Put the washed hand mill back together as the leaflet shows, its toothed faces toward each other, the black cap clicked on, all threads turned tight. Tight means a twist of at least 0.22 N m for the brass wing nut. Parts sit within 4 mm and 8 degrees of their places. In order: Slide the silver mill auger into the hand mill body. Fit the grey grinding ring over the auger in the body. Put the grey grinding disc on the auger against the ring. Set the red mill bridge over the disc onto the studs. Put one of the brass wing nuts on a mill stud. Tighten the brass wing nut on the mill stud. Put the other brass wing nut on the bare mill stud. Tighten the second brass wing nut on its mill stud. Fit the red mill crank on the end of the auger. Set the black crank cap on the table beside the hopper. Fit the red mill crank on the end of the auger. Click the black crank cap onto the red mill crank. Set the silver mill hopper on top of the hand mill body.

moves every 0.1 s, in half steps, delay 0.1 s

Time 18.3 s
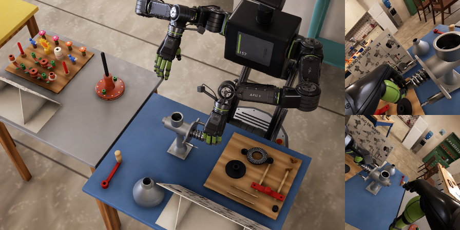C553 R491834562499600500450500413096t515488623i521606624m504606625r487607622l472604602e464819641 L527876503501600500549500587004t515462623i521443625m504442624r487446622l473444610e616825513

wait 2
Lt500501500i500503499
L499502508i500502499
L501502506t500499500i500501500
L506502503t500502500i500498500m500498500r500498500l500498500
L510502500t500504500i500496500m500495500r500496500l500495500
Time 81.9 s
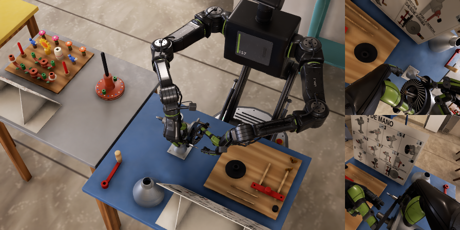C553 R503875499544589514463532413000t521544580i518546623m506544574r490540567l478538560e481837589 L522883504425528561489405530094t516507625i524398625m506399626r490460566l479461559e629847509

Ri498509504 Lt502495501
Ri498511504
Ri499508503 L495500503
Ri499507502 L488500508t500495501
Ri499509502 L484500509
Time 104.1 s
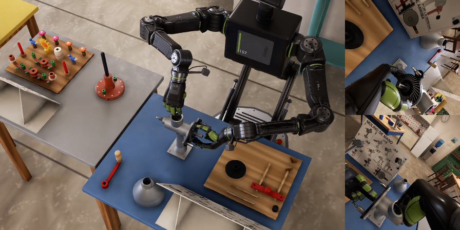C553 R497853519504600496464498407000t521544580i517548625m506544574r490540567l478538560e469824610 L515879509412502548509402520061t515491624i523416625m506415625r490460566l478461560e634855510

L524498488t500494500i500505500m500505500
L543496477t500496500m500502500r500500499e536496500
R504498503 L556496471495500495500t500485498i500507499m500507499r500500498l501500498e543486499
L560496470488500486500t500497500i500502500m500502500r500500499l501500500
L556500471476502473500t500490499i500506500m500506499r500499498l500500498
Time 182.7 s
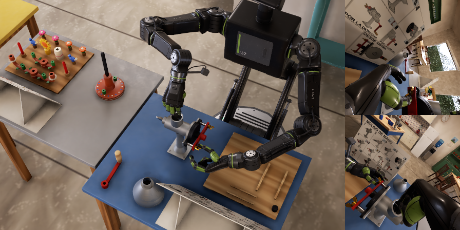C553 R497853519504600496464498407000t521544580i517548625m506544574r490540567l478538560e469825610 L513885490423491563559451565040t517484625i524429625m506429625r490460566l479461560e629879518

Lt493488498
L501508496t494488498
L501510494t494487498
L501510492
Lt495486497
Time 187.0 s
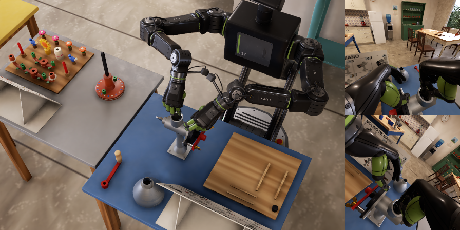C553 R497853519504600496464498407000t521544580i517548625m506544574r490540567l478538560e469825610 L507852506446579529552505585034t515477624i524429625m506429625r490460566l479461560e623828511

R498498510500502500500 L498498510500502500500 B502500503
R497498516 L495498515 B504499506
R496498522500504500500 L493498519500504500500 B505499509
R493498529500504500500 L489498527500506500500 B507499512
R492498535500506500500 L490498533500506500500 B509499514
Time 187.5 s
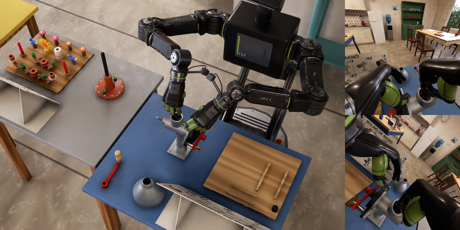C553 R497853520504600496464498407000t521544580i517548625m506544574r490540567l478538560e468825610 L507852506446579529553505585034t515477624i524429625m506429625r490460566l479461560e623828510

R493496539500506500500 L489498537500506500500 B510499516
R490498543502508500500 L487498538500508500500 B511499518
R490498547502508502500 L486498544500508500500e483492503 B512499520
R489496551500508500500 L484498546500508500500 B513499521
R487498552500508500500 L483498550500508500500 B514499522
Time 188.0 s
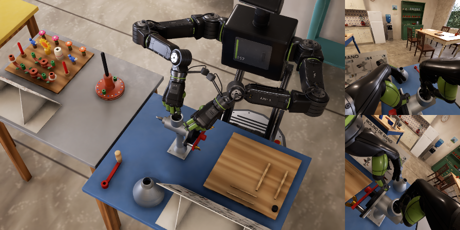C553 R497853520504600496464498407000t521544580i517548625m506544574r490540567l478538560e462826606 L507852506446579529553505585034t515477624i524429625m506429625r490460566l479461560e623827508

R486500554502510500500 L483500552502510500500 B515498523
R488498555502510500500 L483498550500510500500 B515498523
R488496555500508500500 L483500550500510500500 B514499523
R488496555500508500500 L485498552500508502500 B514499523
R491496553502508500500 L485496550500508502500 B514499523
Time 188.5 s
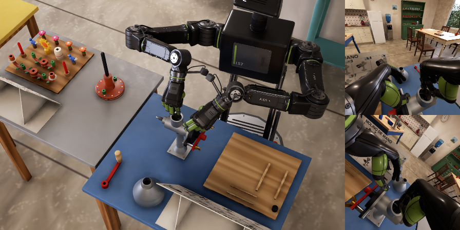C553 R496853519504600496464498407000t521544580i517548625m506544574r490540567l478538560e455827600 L507852506447579529553504585034t515477624i524429625m506429625r490460566l479461560e623827506

R489498549502508500500 L486496546500508500500e479492504 B513499521
R488500545500508500500 L484498542500508500500e481490505 B512499520
R490498543500508500500 L487498540500508500500 B511498518
R493496539502506500500 L489498537500508500500 B510498516
R494496533502506500500 L490498531500506500500 B508499513
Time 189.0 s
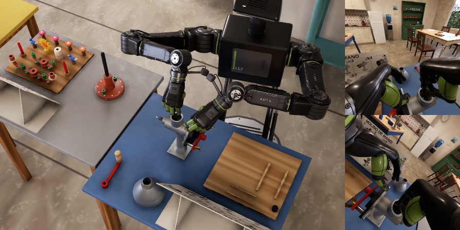C553 R496853519504600496464498407000t521544580i517548625m506544574r490540567l478538560e449829593 L507852506446579529553505585034t515477624i524429625m506429625r490460566l479461560e623825503

R495498528 L493498525500504500500 B507500511
R498498520500502500500 L498498520 B505500509
R500498514500502500500 L500496514500502500500 B504499506
hold
hold
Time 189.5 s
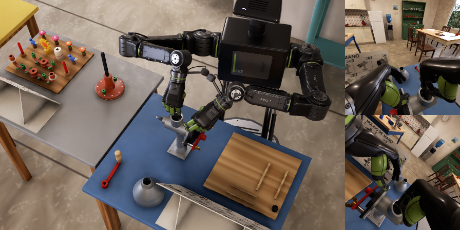C553 R497853519504600497464498407000t521544580i517548625m506544574r490540567l478538560e448829591 L507852506446579529552505585034t515477624i524429625m506429625r490460566l479461560e623825502

L502498502
R506496503
hold
hold
hold
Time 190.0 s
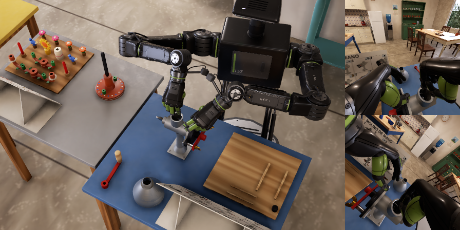C553 R497853519504600497464499407000t521544580i517548625m506544574r490540567l478538560e448829591 L507852506446579529552505585034t515477624i524429625m506429625r490460566l479461560e622825502

hold
hold
R489504496
R471512491
R449528481500506500500
R428540471500512500500
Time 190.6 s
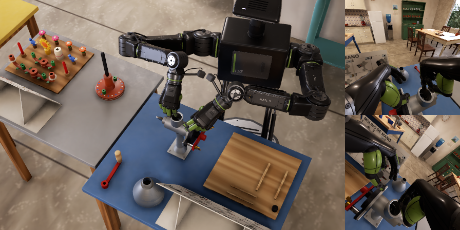C553 R490857517504600497462499407000t521544580i517548625m506544574r490540567l478538560e447832594 L507852506446579529552505585034t515477624i524429625m506429625r490460566l479461560e622825502

R419550463502520502500
R416554459502530502500
R417554455500534502500
R417554453499536504500
R417554453501536504500
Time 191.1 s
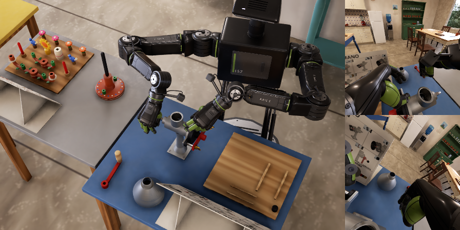C553 R469870507503600498443500418000t521544580i517548625m506544574r490540567l478538560e446837595 L507852506446579529552504585034t515477624i524429625m506429625r490460566l479461560e622825502

R417554453501536504500
R417554451499536504500
R418552449499536504500e510508455
R418552449499538504500e514508446
R416550448499538504500e519512436
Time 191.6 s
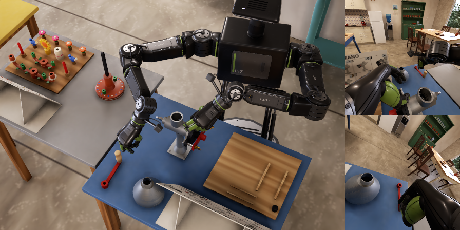C553 R443886492500600499417499444000t521544580i517548625m506544574r490540567l478538560e449840582 L507852506446579529553505585034t515477624i524429625m506429625r490460566l479461560e623825502

R418550447499540504500e525516425
R418548447499544506500
R426544450499542506500
R435540454497538506500
R449532465497530504500
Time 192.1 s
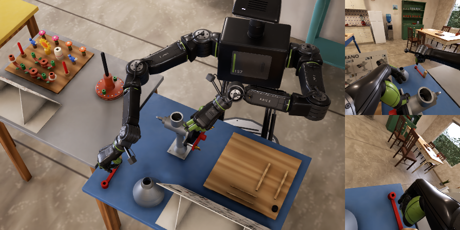C553 R423899480497600501403498475000t521544580i517548625m506544574r490540567l478538560e456844566 L507852506446579529552505585034t515477624i524429625m506429625r490460566l479461560e623825502

R466522474497520504500
R482510487499512504500
R497500495
hold
hold
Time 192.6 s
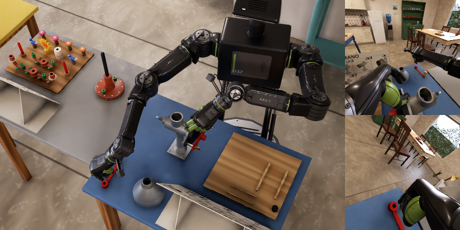C553 R416904475496600501401496488000t521544580i517548625m506544574r490540567l478538560e465848553 L507852506446579529552505585034t515477624i524429625m506429625r490460566l479461560e622825502

hold
hold
R504496501
R508496499
R510494500
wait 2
